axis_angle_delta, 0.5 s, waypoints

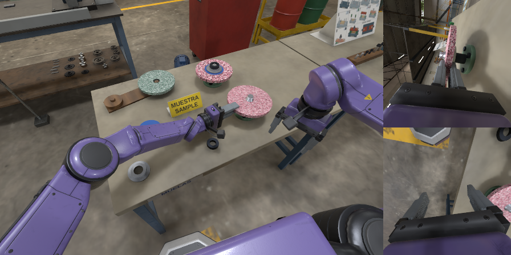R 321 -390 132, 0 0 -100, 88 47 0, 94. L 534 -323 73, 24 -97 0, 0 0 -100, 13. Base. Head -17 52. Camera 122 -22 569, 58 -18 -79, -29 -96 0

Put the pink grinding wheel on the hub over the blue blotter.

right position: 0.0 0.0 0.0; rotation: -0.70 0.24 0.68 0.1
left position: 0.0 0.0 -0.5; rotation: -0.99 -0.14 0.03 1.4; gripper: 0.1
base: 0.0 0.0 0.0
head: 0.2 -0.1
